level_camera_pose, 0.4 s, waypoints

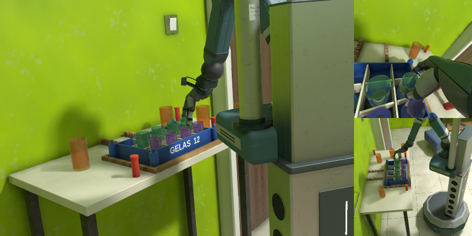R 9 325 1385, -33 94 -5, -15 0 99, 43, tips 15 17 124, 21 76 126, 4 75 125. Base. Camera 411, -2 22 98, 100 8 0
R502581596467594495485500599043t500500500i500500500m500500500 B500500500

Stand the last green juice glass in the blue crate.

R502581596467594495485500599057t500494500i500507500m500508500
